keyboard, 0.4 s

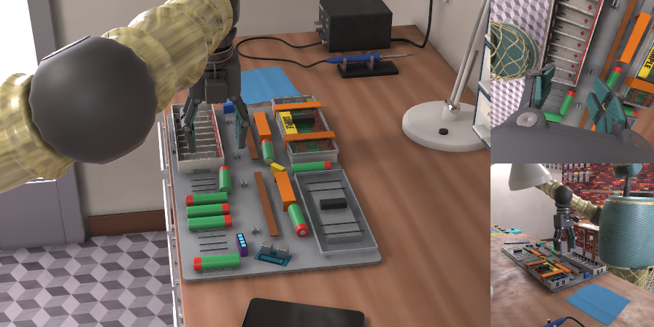R -62 642 1172, -1 99 14, 99 -1 13, 67. Camera 713, -1 51 86, 100 2 0

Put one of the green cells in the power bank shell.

> a7 s92 i9 j1 z5
